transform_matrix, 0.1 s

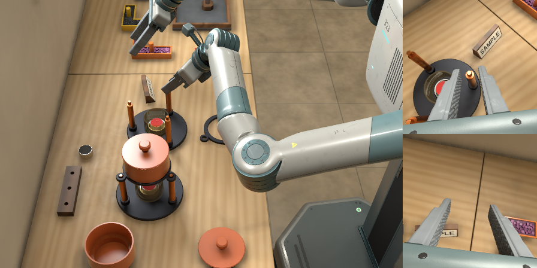R 725 -411 141, 58 -5 -82, -9 -100 0, 64. L 636 -220 129, 48 -39 -79, -63 -78 0, 30. Base. Camera 713 888 1122, -10 -67 -73, -99 14 1
right matrix: 0.813 -0.091 0.575 0.725 -0.077 -0.996 -0.049 -0.411 0.578 -0.004 -0.816 0.141; gripper: 0.064
left matrix: 0.614 -0.630 0.476 0.636 -0.497 -0.777 -0.388 -0.220 0.614 0.001 -0.789 0.129; gripper: 0.030
base: 0.000 0.000 0.000

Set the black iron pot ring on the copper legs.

right matrix: 0.813 -0.091 0.575 0.725 -0.076 -0.996 -0.049 -0.411 0.578 -0.004 -0.816 0.141
left matrix: 0.633 -0.609 0.478 0.595 -0.484 -0.793 -0.370 -0.199 0.605 0.002 -0.796 0.141
